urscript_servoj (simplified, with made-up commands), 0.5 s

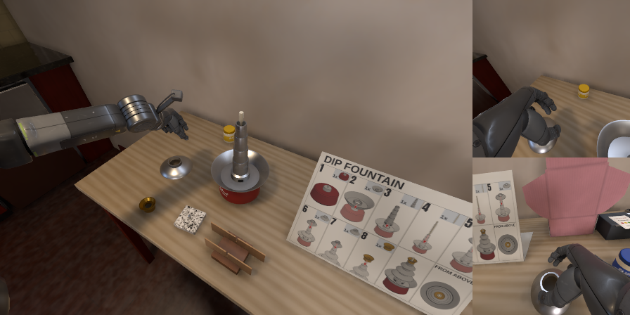R joints -21 10 81 98 75 -89 -17, 137 -540 64, 40 52 -75, 80 -61 0, 60, tips 15 9 125, 24 85 125, 6 85 126, -10 40 66, -21 39 59. L joints 86 58 -97 94 -129 45 -88, 597 303 212, 25 -37 -89, -87 -49 -4, 28, tips 15 -25 124, 24 -68 125, 7 -69 125, -10 -40 66, -22 -39 59. Torso joints 386. Base. Head 11 45. Camera 70 16 661, 70 14 -70, 20 -98 0
right: servoj([-0.3720, 0.1720, 1.4084, 1.7157, 1.3073, -1.5505, -0.2959])
right: rq_move(95)
right: set_thumb([0.015, 0.009, 0.125])
right: set_index([0.024, 0.085, 0.125])
right: set_middle([0.006, 0.085, 0.126])
right: set_ring([-0.010, 0.040, 0.066])
right: set_little([-0.021, 0.039, 0.059])
left: servoj([1.4946, 1.0207, -1.6889, 1.6326, -2.2580, 0.7863, -1.5422])
left: rq_move(179)
left: set_thumb([0.015, -0.025, 0.124])
left: set_index([0.024, -0.068, 0.125])
left: set_middle([0.007, -0.069, 0.125])
left: set_ring([-0.010, -0.040, 0.066])
left: set_little([-0.022, -0.039, 0.059])
set_torso([0.386])
set_base([0.000, 0.000, 0.0000])
set_head([0.2001, 0.7796])

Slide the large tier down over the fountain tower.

right: rq_move(94)
right: set_thumb([0.015, 0.009, 0.124])
right: set_middle([0.006, 0.085, 0.125])
left: servoj([1.1916, 1.0228, -1.6292, 1.3343, -2.3949, 0.3492, -1.3512])
left: rq_move(180)
left: set_thumb([0.015, -0.026, 0.124])
left: set_index([0.024, -0.068, 0.126])
left: set_middle([0.007, -0.068, 0.125])
left: set_little([-0.021, -0.039, 0.059])
